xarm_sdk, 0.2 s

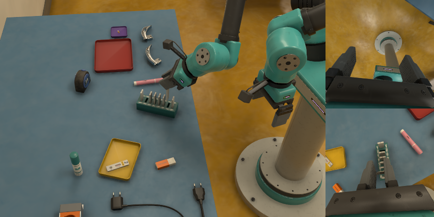R 688 -32 151, 56 -43 -71, -61 -79 -1, 19. L 516 268 269, 0 0 -100, 0 -100 0, 94. Camera 1028 817 1030, -24 -63 -74, -94 35 1
right.set_servo_cartesian([688.1, -32.2, 150.9, -179.5, -44.7, -37.9])
right.set_gripper_position(176)
left.set_servo_cartesian([516.2, 268.2, 268.9, 180.0, 0.0, 0.0])
left.set_gripper_position(850)

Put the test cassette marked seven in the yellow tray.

right.set_servo_cartesian([718.0, -16.2, 175.8, -179.8, -45.2, -36.2])
right.set_gripper_position(152)
left.set_servo_cartesian([516.2, 268.3, 268.9, 180.0, 0.0, 0.0])
